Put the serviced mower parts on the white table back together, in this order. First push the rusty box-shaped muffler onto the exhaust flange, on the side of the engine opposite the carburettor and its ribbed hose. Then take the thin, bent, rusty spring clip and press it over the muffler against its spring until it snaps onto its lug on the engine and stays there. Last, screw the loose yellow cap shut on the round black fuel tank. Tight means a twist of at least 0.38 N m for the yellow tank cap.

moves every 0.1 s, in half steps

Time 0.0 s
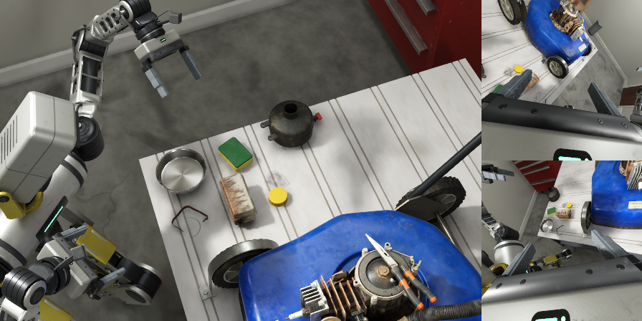C556 R398829417545564563567523429110e347850346 L435835526546558433441463428110e367856587

hold
R500494500 L500494500
R500480500e500480500 L500480500e502482499
R500464500e500464500 L500464500e500464500
R500454500e500454500 L500454500e500454500
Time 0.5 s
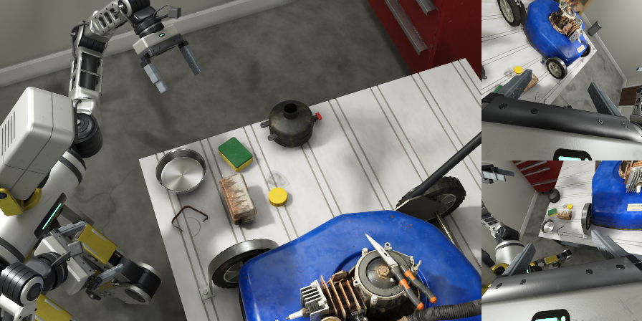C556 R398824417545564563567523429110e347846347 L435829526546558433441463428110e368853587

R500456500e500456500 L500456500e500456500
R500466500e499464498 L500466500e496462500
R500482500e499480498 L500482500e497478499
R500496500
hold
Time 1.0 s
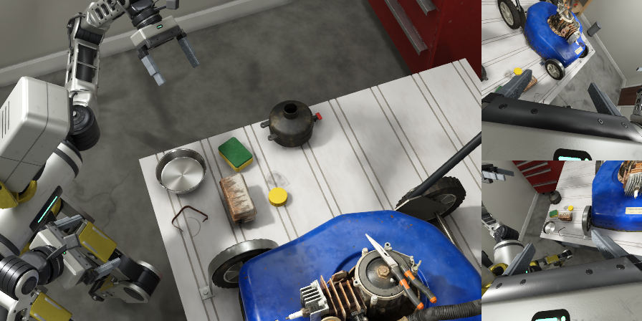C556 R398818417545564563567523429110e347839346 L435823526546558433441463428110e367845587

hold
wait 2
L501500497
L501496493496500500500
L502492486492500502500
L503488479487500502500
